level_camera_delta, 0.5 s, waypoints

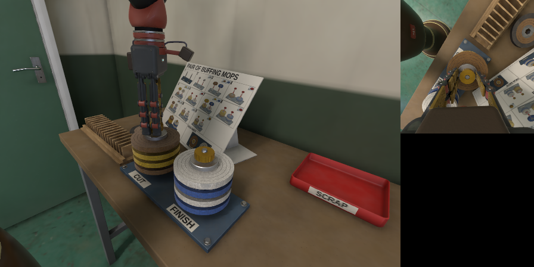R -107 188 437, 0 100 0, 9 0 100, 46. Base. Camera 344, 2 44 90, 100 -4 0

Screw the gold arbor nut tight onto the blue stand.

R499500500500447500500
